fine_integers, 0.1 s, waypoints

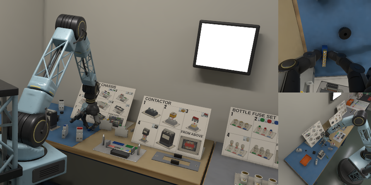R 640 316 28, 14 10 -99, -29 96 6, 14, tips 0 -21 176, 30 125 157, 0 17 178, -30 122 159. Base. Camera -426 -976 680, 74 63 -23, 66 -74 11
63991,31572,2760,-4272,29586,1201,1447,0,-2060,17566,3034,12514,15652,0,1717,17821,-3035,12207,15940,0,0,0

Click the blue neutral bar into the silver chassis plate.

63989,31554,2806,-4272,29586,1201,0,0,-1204,17334,3034,12332,15815,0,429,17353,-3034,12395,15756,0,0,2
